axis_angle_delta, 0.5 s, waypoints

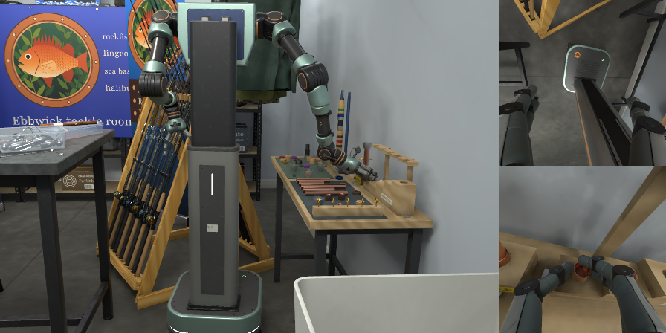R -62 -672 49, -4 -87 -50, -92 -16 35, 15, tips 0 -22 145, 12 2 143, -12 18 147. L 145 191 115, -10 -20 -97, 15 -97 19, 126, tips 0 75 145, 12 -74 147, -12 -74 147. Base. Camera -1852 -230 496, 97 4 -22, 5 -100 1

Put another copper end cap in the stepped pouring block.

right position: 0.0 0.0 0.2; rotation: -0.51 -0.74 0.43 0.1; gripper: 3.4; thumb: 0.0 -0.2 0.0; index: 0.0 2.1 0.3; middle: 0.0 1.0 -0.1
left position: 0.0 0.0 0.0
base: 0.0 0.0 0.0
